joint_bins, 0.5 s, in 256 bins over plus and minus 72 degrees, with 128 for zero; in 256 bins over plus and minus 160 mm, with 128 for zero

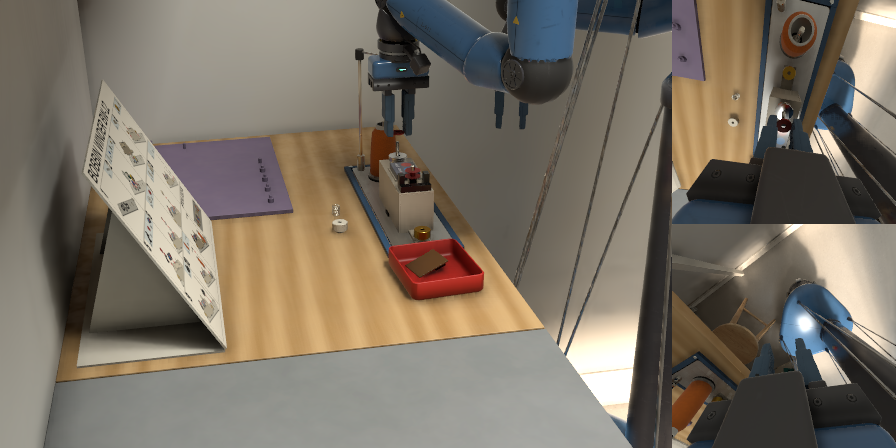R joints -10 -28 121 0 -93 80, 258 -186 912, 0 0 -100, -94 -34 0, 33. L joints -25 -7 113 0 -106 -25, 361 82 963, 1 0 -100, -77 -64 0, 21. Torso joints 831. Base. Camera -351 1471 1480, 47 -78 -41, -86 -51 -3

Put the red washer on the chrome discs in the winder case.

128 128 128 128 128 128 89 128 127 126 128 131 128 44 128 128 128 128
